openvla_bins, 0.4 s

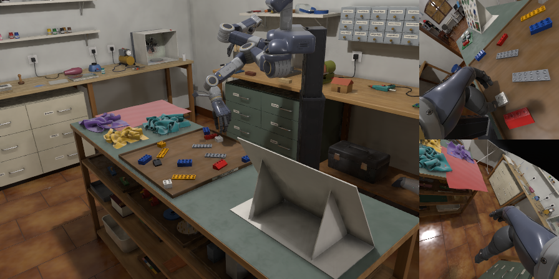R 189 -566 2315, 5 92 39, -99 -1 14, 96, tips 15 -12 123, 21 106 124, 4 106 125, -13 107 122, -28 104 102. L 51 -53 1730, 4 93 38, -43 -32 84, 40, tips 15 -19 124, 24 -74 125, 6 -75 125, -10 -41 66, -21 -39 60. Base. Camera 707, -5 -92 -39

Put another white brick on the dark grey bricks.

128 128 128 128 128 128 255 128 128 128 128 128 128 128 128 128 128 128 128 128 128 128 126 129 134 128 128 127 108 128 128 128 128 128 128 128 128 128 128 128 128 128 128 128 128 128 128
